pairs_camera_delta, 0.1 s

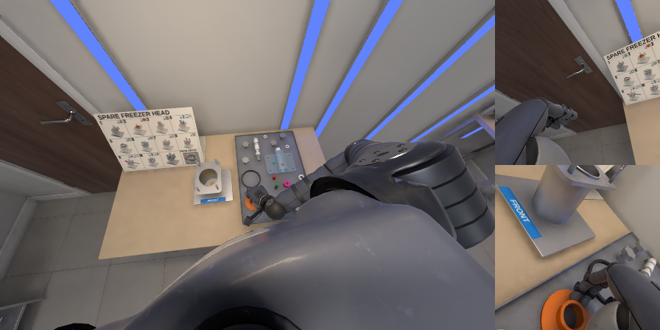R 28 169 777, 0 47 89, -53 -75 39, 39, tips 15 19 124, 24 74 126, 6 73 126, -10 40 66, -21 40 59. L -569 84 245, 0 46 89, 48 78 -41, 96, tips 15 12 123, 21 -106 124, 4 -106 125, -13 -107 122, -28 -104 102. Base. Head -29 62. Camera 793, 0 -46 -89

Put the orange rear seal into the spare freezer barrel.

R: position x=+0 y=+0 z=+0 grip=-9 thumb thumb_x=+0 thumb_y=+1 thumb_z=+0 index index_x=+0 index_y=-2 index_z=+0 middle middle_x=+0 middle_y=-2 middle_z=+0 ring ring_x=+0 ring_y=+0 ring_z=+1 little little_x=+0 little_y=-1 little_z=+0 | L: position x=+0 y=+0 z=+0 | base forward=+0 left=+0 turn_left=+0.0
